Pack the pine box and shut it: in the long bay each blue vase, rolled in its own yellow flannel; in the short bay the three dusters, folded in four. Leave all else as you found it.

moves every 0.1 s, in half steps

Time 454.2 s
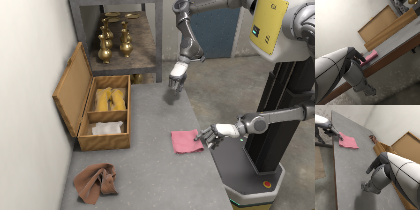C537 R525664493497600493443493418021t514525634i516577635m507547580r489543572e537591603 L553688427443582492581558511060t510500634i516394635m507453580r489457571e685648447

L530502503i500506501
L530502503i500507501
L530502503i500507501
L529502502i501508501
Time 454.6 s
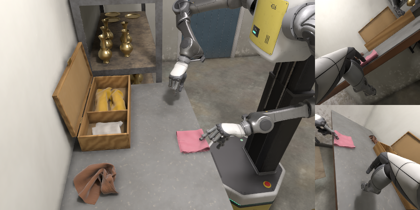C537 R525664493497600493443493418021t514525634i516577635m507547580r489543572e537591602 L559688427443582492581558511060t510500634i516395635m507453580r489457571e690645450

L524502503
L518504501i501508501
L513504500
Li500509501
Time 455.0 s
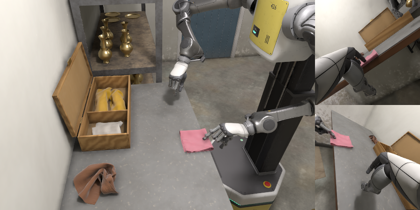C537 R525664493497600493443493418021t514525634i516577635m507547580r489543572e537591602 L563688428443581492581558510060t510500634i516395635m507453580r489457571e693643452

L502502499
Li500509501
Li500509501
L502498499500500500500i500506501
L501496498t500496500i500503501
L498494499t501493500
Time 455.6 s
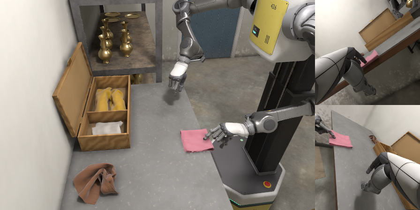C537 R525664493497600493443493418021t514525634i516577635m507547580r489543572e537591602 L562688428442581492581558510057t511498634i516398635m507453580r489457571e693643452

L492488498501500498500t501490500i500501500
L486482498t500499500i501504500
L477484499t500494500i501512500m500500498r500500498
L468486501t500499500i500501500m500499500r500500501
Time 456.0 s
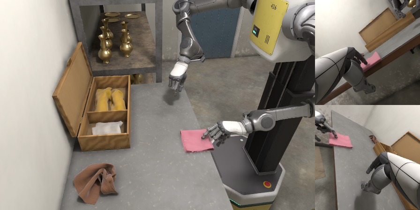C537 R525664493497600493443493418021t514525634i516577635m507547580r489543572e537591602 L558685428443582492581557511046t512492634i517406636m507453579r489457570e692644448

L465490500t501497500i500501500r500500501
L463494499t500498500i499501500r500500501
L465498498t500497500i500505500
L471502498t500489500i500513500m500500497r500500497
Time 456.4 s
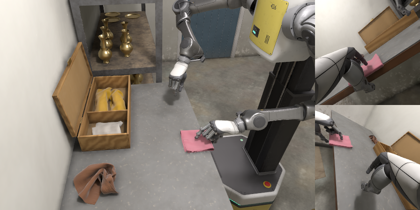C537 R525664493497600493443493418021t514525634i516577635m507547580r489543572e537591602 L550684427443582492581558511043t512489634i516408636m507452580r489457571e685649445

L480502496t500500499i500500499m500501500r500500499
L489502497t500500499i500501500r500500501
L496500499t499505500i500496500r500500502
Lr500500501
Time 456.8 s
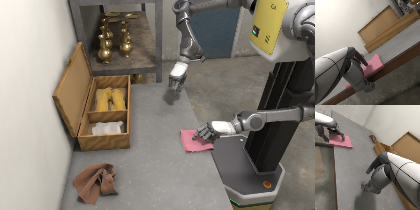C537 R525664493497600493443493418021t514525634i516577635m507547580r489543572e537591603 L548685427443582492581557511040t512488634i516410636m507453580r489457571e682650444

hold
hold
L504496499i500501500
L506492500t500498500i500504500
L508492500
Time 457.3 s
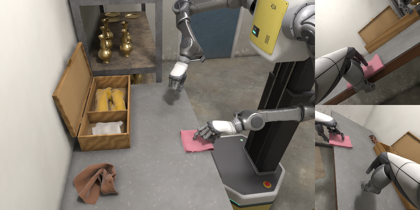C537 R525664493497600493443493418021t514525634i516577635m507547580r489543572e537591603 L549684427443582492581558511040t512488634i516412636m507453580r489457571e683650444

L506494500i500505500
L506496500t500498500i500505500
L506496500i500505500
L506494500t500498500i500505500
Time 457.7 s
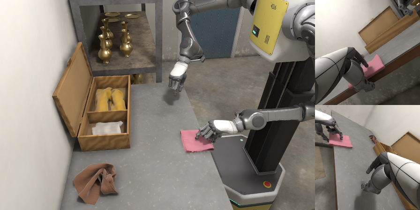C537 R525664493497600493443493418021t514525634i516577635m507547580r489543572e537591603 L550683427443582492581557511035t512487634i516418636m507453580r489457571e684649444

L506494500t500498500i500506500
L506496500t501498500i500506500
L506496500t501497500i500506500
L506494500t501496500i500506500
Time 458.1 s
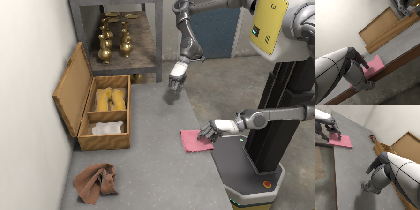C537 R525664493497600493443493418021t514525634i516577635m507547580r489543572e537591603 L551682427443582492581558511029t513484634i516424636m507453580r489457571e685649444

L506496500t501496500i500506500
L506496500t501495500i500506500
L506496500t501495500i500506500
L506496500t501495500i500506500
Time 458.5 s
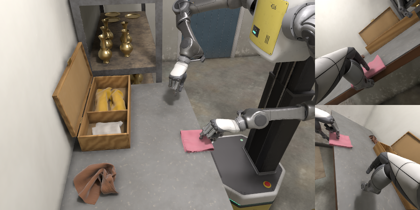C537 R525664493497600493443493418021t514525634i516577635m507547580r489543572e537591602 L551681427443582492581558511021t514479634i517431636m507453580r489457571e686648444

L506496500t501495500i501506500
L506496500t501495500i501506500
L506498500t501495500i501506500
L506500500t501495500i500506500
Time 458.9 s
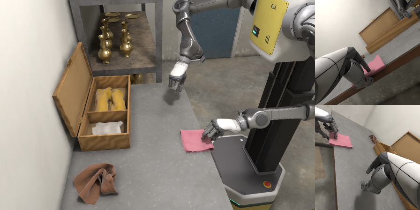C537 R525664493497600493443493418021t514525634i516577635m507547580r489543572e537591602 L553681427443582492581557511010t515473634i518439636m507453580r489457571e687648444

L506502500t501495500i500506500
L506502500t501495500i501507499
L506502500t501495500i501508498
L506504500t501495500i501508498
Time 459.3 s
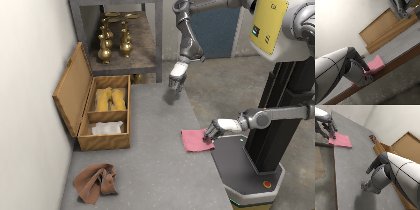C537 R525664493497600493443493418021t514525634i516577635m507547580r489543572e537591603 L553681427443582492581558511005t516468634i518441637m507453580r489457571e688647445

L506506500t501494500i501504499
L507504498t501494500
L504502499t501494500
L502500499t501494500
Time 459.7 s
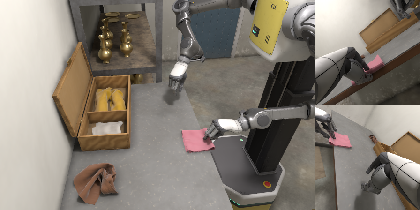C537 R525664493497600493443493418021t514525634i516577635m507547580r489543572e537591602 L554681427443582492581558511000t516462635i518441637m507453580r489457571e688647445

L502498499t501494500
L502498499t501493500
L502498501t501492499i500504499
hold
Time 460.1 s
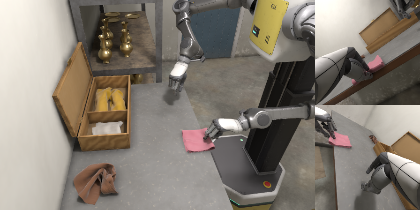C537 R525664493497600493443493418021t514525634i516577635m507547580r489543572e537591602 L554681427443582492581558511000t517459636i517440637m507453580r489457571e688647444

Lt502488496i502513496m500500499r500500499
Lt502480493i503521492m500500497r500500497
Lt503474489i505528488m500500496
Lt503474489r500500497
Lt503475490m500500497r500500497
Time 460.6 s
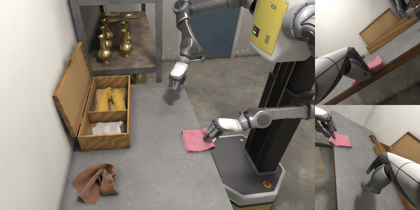C537 R525664493497600493443493418021t514525634i516577635m507547580r489543572e537591602 L554681427443582492581558511000t517458635i517441636m507453576r489457568e688647445

L502500499t503475490m500500497r500500497
L501494498t503475490m500500497r500500497
L501486498501500498500t503475490m500500497r500499497
L496472499499502496500t503475490m500500497r500499497
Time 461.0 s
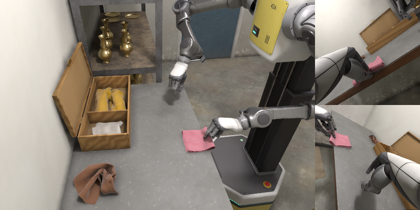C537 R525664493497600493443493418021t514525634i516577635m507547580r489543572e537591602 L554679427443582492581557511000t517458635i517442636m507453573r489456565e688647443

L492458500500502494500t503475490m500500497r500499497
L485446500502500492500t503475490m500500497r500499497
L479440500503500489500t503475490m500499498
L475438499502500486500t503475490m500499498r500499499
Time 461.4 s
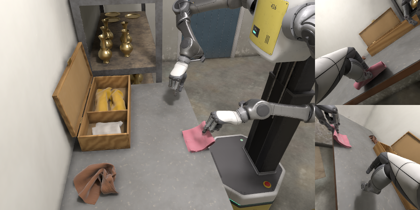C537 R525664493497600493443493418021t514525634i516577635m507547580r489543572e537591602 L551669427448585494585552511000t517458635i518442636m507453569r489455561e684648431

L471438500500500485500t503475490r500498499
L468440501500500485500t503475490m500499499
L464444502501500484500t503475490e406520438
L462448501503500484500t503475490e397518446
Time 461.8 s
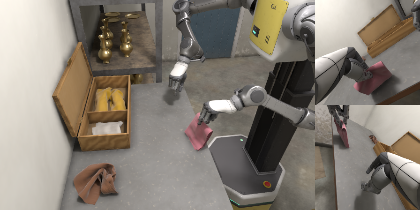C537 R525664493497600493443493418021t514525634i516577635m507547580r489543572e537591603 L544657427458591494590542511000t517458635i518442636m507452568r489453560e668653418

L462450501502500486500t503475490e393516459
L459452504502500488500t503475490
L455456505501500490500t503475490
L452458506501500490500t503475490
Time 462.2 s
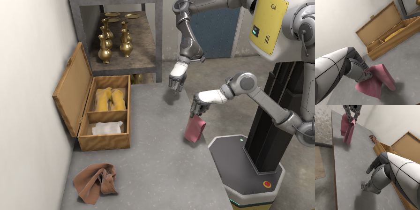C537 R525664493497600493443493418021t514525634i516577635m507547580r489543572e537591603 L535647427467594496594533512000t517458635i517442636m507452568r489453560e646655411

L450458506501500490500t503475490
L448460507501500490500t503475490
L445462508501500490500t503475490
L443466508501500490500t503475490
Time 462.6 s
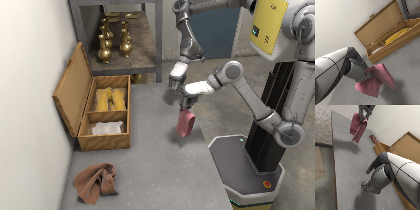C537 R525664493497600493443493418021t514525634i516577635m507547580r489543572e537591603 L524639429474597497596526512000t517458635i517442636m507452568r489453560e622654409

L443466508501500490500t503475490
L443468508501500490500t503475490
L443472510501500490500t503475490
L443474508500500492500t503475490
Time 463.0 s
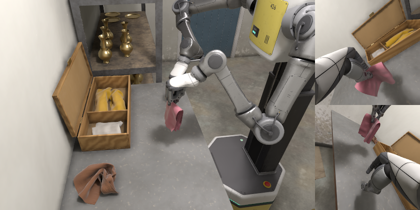C537 R525664493497600493443493418021t514525634i516577635m507547580r489543572e537591603 L511633430482598498598518512000t517458635i517442636m507452568r489453560e602649410

L444474506t503475490
L443476508501500498500t503475490
L443478508501500496500t503475490
L443478508499500496500t503475490
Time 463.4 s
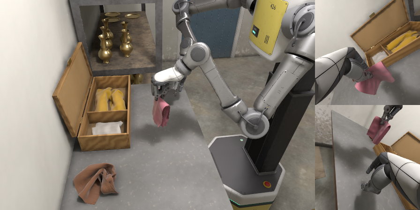C537 R525664493497600493443493418021t514525634i516577635m507547580r489543572e537591603 L498629432486599498598514512000t517458635i517442636m507452568r489453560e588643411

L443480508499500496500t503475490
L446484507t503475490
L455486505501500498500t503475490
L469490505t503475490
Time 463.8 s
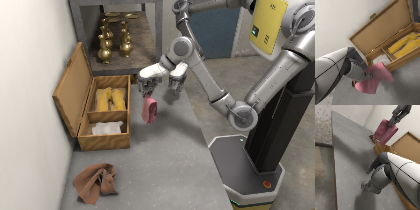C537 R525664493497600493443493418021t514525634i516577635m507547580r489543572e537591603 L487626433490599498599510512000t517458635i517442636m507452568r489453560e577636413

L482494503t503475490
L494498500t503475490
Lt503475490
Lt503475490
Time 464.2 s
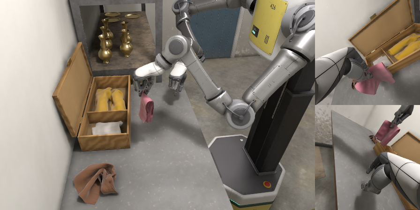C537 R525664493497600493443493418021t514525634i516577635m507547580r489543572e537591603 L484625434490599498599510512000t517458635i517442636m507452568r489453560e575635414

Lt503475490
L502498501t503475490
Lt503475490
Lt503475490
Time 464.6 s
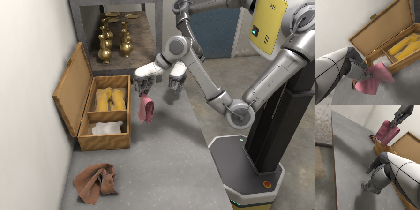C537 R525664493497600493443493418021t514525634i516577635m507547580r489543572e537591603 L484625434490599498599510512000t517458635i517442636m507452568r489453560e575635414

Lt503475490
Lt503475490
Lt503475490
Lt503475490
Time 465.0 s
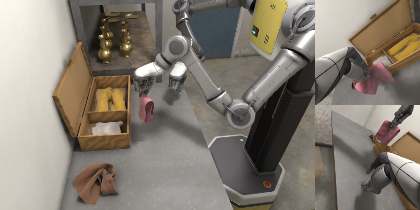C537 R525664493497600493443493418021t514525634i516577635m507547580r489543572e537591603 L484625434490599498599511512000t517458635i517442636m507452568r489453560e575635414

Lt503475490
Lt503475490
Lt503475490
Lt503475490
L500498500t503475490
L496498501t503475490
L487498502t503475490
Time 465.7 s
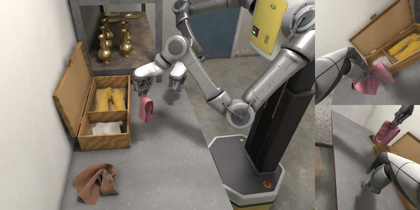C537 R525664493497600493443493418021t514525634i516577635m507547580r489543572e537591603 L483625434490599498599511512000t517458635i517442636m507452568r489453560e575635414

L479498502501500502500t503475490
L470498503501500504500t503475490
L463498504499500504500t503475490
L460500502499500504500t503475490
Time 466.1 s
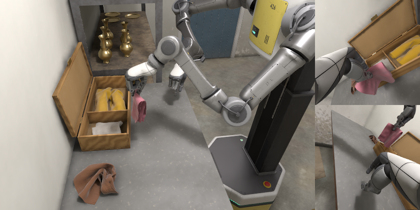C537 R525664493497600493443493418021t514525634i516577635m507547580r489543572e537591603 L475625434488599498599512512000t517458635i517442636m507452568r489453560e572633415

L459500504500500506500t503475490
L461500503500502506500t503475490
L461498503t503475490
L461500503499500504500t503475490
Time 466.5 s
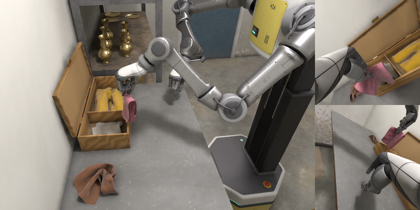C537 R525664493497600493443493418021t514525634i516577635m507547580r489543572e537591603 L466626435485599498598515511000t517458635i517442636m507452568r489453560e568629416

L461502503498500506500t503475490
L461500503500500506500t503475490
L464502502500500506500t503475490
L465502500500502506500t503475490
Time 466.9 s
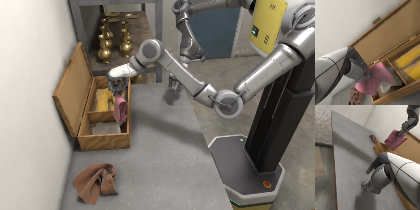C537 R525664493497600493443493418021t514525634i516577635m507547580r489543572e537591603 L457627435482598498598518511000t517458635i517442636m507452568r489453560e564626418

L463502499t503475490
L463502499498500506500t503475490
L462502501498500508500t503475490
L463506499500500506500t503475490
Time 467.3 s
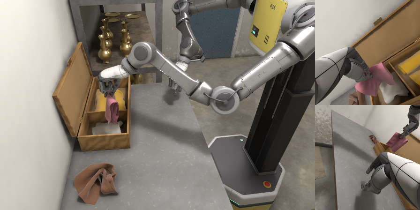C537 R525664493497600493443493418021t514525634i516577635m507547580r489543572e537591603 L448628435479598497597522510000t517458635i517442636m507452568r489453560e561623420

L461508499500500506500t503475490
L459510498500502508500t503475490
L459512498500502508500t503475490
L461516499500500508500t503475490
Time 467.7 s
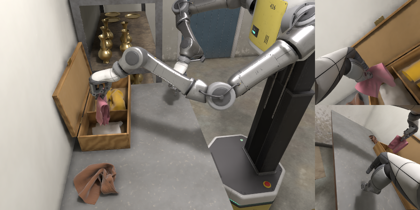C537 R525664493497600493443493418021t514525634i516577635m507547580r489543572e537591603 L438630435474597497596526509000t517458635i517442636m507452568r489453560e557619422

L463518497500500508500t503475490
L467520498500502508500t503475490
L470520497500502508500t503475490
L476524497500500506500t503475490
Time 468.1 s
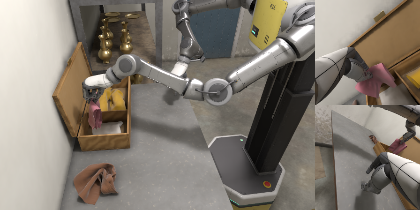C537 R525664493497600493443493418021t514525634i516577635m507547580r489543572e537591603 L431635434470595497595530508000t517458635i517442636m507452568r489453560e555617424

L482524497500500506500t503475490
L486528498500500508500t503475490
L488534498t503475490
L490540499498500506500t503475490
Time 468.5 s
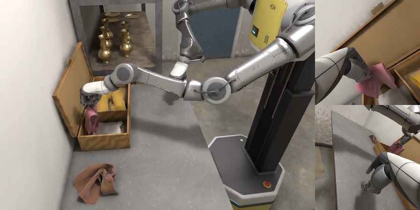C537 R525664493497600493443493418021t514525634i516577635m507547580r489543572e537591603 L427642434466594497594534508000t517458635i517442636m507452568r489453560e554617427

L492540498498500508500t503475490
L502540499500500508500t503475490
L515534500500500508500t503475490
R502498499 L527530502499500510500t503475490e527534494
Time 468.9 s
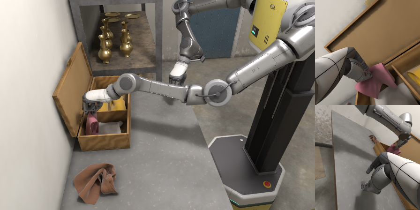C537 R525664493497600493443493418021t514525634i516577635m507547580r489543572e537591603 L427650434462592496592538508000t517458635i517442636m507452568r489453560e557620428

L536524505501500511500t503475490
L543522505500500508500t503475490
L543520503t503475490e534534483
L541518504t503475490
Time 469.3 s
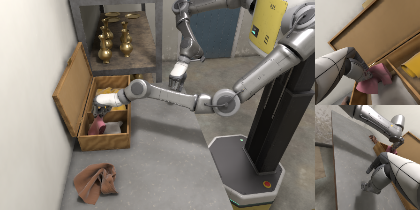C537 R525664493497600493443493418021t514525634i516577635m507547580r489543572e537591603 L435656435456590495590544508000t517458635i517442636m507452568r489453560e565630425

L539518503t503475490
L538520505501500496500t503475490
L537522503503500490500t503475490
L530522503502500488500t503475490
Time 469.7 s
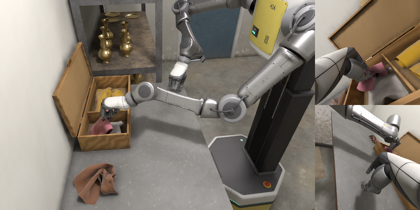C537 R525664493497600493443493418021t514525634i516577635m507547580r489543572e537591603 L443661436460592496591540508000t517458635i517442636m507452568r489453560e572635423

L524522503500500485500t503475490
L518516501502500488500t503475490
L513510500500500492500t503475490
L508506500t503475490
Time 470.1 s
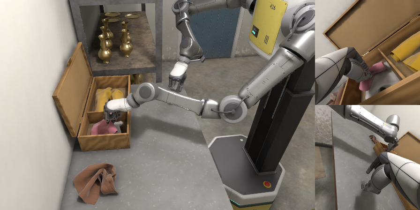C537 R525664493497600493443493418021t514525634i516577635m507547580r489543572e537591603 L446664436467594496594533508000t517458635i517442636m507452568r489453560e573636422

L504500501501500498500t503475490
Lt503475490
Lt503475490
Lt503475490
Lt503475490
L502498499t503475490
Lt503475490
L504498499t503475490
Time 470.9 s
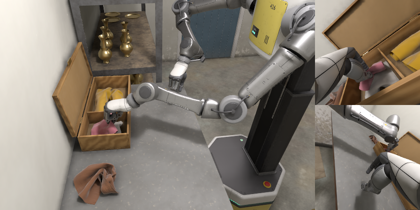C537 R525664493497600493443493418021t514525634i516577635m507547580r489543572e537591603 L447665436468595497594533509000t517458635i517442636m507452568r489453560e573636422

Lt503475490
Lt503475490
Lt503475490
Lt503475490
Lt503475490
L502498499t503475490
L504500499501500498500t503475490
L508506500499500496500t503475490
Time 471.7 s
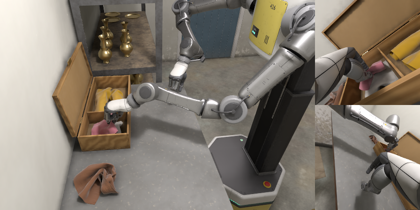C537 R525664493497600493443493418021t514525634i516577635m507547580r489543572e537591603 L447665436469595497594532509000t517458635i517442636m507452568r489453560e573636422

L510510501500500494500t503475490
L510516501500500492500t503475490
L508518500501500490500t503475490
L504518501501500490500t503475490
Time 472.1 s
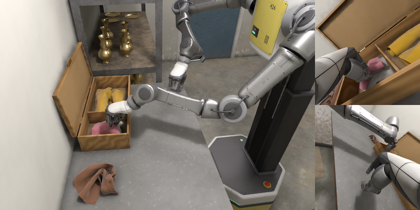C537 R525664493497600493443493418021t514525634i516577635m507547580r489543572e537591603 L449669436475597497596525509000t517458635i517442636m507452568r489453560e572636422

L500516500500500492500t503475490
L500514500502500494500t503475490
L501510498501500496500t503475490
L501506498501500496500t503475490
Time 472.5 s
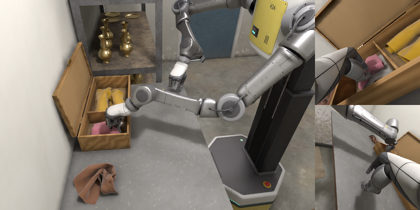C537 R525664493497600493443493418021t514525634i516577635m507547580r489543572e537591603 L448672436478598498597522509000t517458635i517442636m507452568r489453560e571634423

Lt503475490
L502498501t503475490
Lt503475490
Lt503475490
Lt502478491i504524490r500501501
Lt501491496i502510496m500501505r500502504
Lt498507498i499492499m500501506r500503507
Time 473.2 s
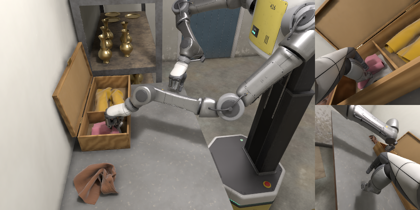C537 R525664493497600493443493418021t514525634i516577635m507547580r489543572e537591603 L448673436480598498597520509000t517458635i518442636m507452569r489454561e570634423

Lt498514499i498485499m500502509r500504508
Lt498516500i498482499m500501508r500502507
Lt498511501i499488500m500500506r500500505
Lt499504500i499496500
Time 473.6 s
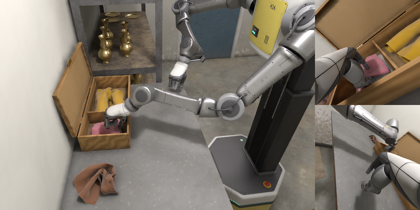C537 R525664493497600493443493418021t514525634i516577635m507547580r489543572e537591603 L448673436480598498597520509017t515472634i516425635m507454579r489457570e570634423

Li500501500
Lt500499500
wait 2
L502496499
L504494499
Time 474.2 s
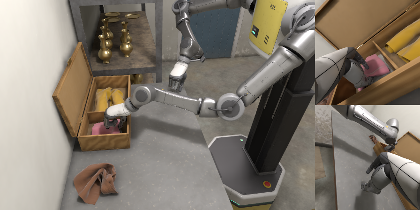C537 R525664493497600493443493418021t514525634i516577635m507547580r489543572e537591603 L448672436480598498597520509017t515472634i516426635m507453580r489456571e570634423

L506494500
L506494500
L506492502
L504490501
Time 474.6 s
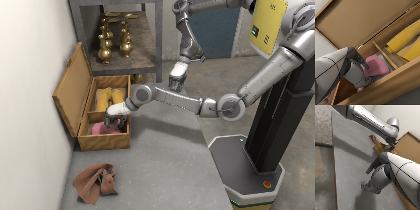C537 R525664493497600493443493418021t514525634i516577635m507547580r489543572e537591603 L449671437480598498597521509017t515472634i516426635m507453580r489456571e571634423

L504488501499500498500
L504482499500500494500
L504472501502498488500
L504462499502498486500
